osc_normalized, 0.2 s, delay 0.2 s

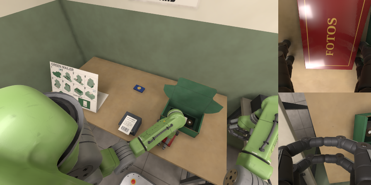R 560 -269 194, 0 0 -100, 8 100 0, 0, tips 18 -6 127, 18 4 127, -18 6 127, -18 -6 126. L 441 28 17, 1 0 -100, 99 -12 0, 126, tips 18 74 147, 18 -74 147, -18 -74 147, -18 74 147. Base. Camera 100 38 815, 55 33 -77, 51 -86 0

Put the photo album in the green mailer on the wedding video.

[0.000, 0.000, 0.000, 0.000, 0.000, 0.000, 1.00, 0.000, -0.052, 0.036, 0.000, 0.072, 0.049, 0.000, 0.071, 0.052, 0.000, -0.069, 0.049, -0.056, 0.004, -0.003, 0.000, 0.000, 0.000, -1.00, 0.000, 0.000, 0.000, 0.000, 0.000, 0.000, 0.000, 0.000, 0.000, 0.000, 0.000, 0.000, 0.000, 0.000, 0.000]
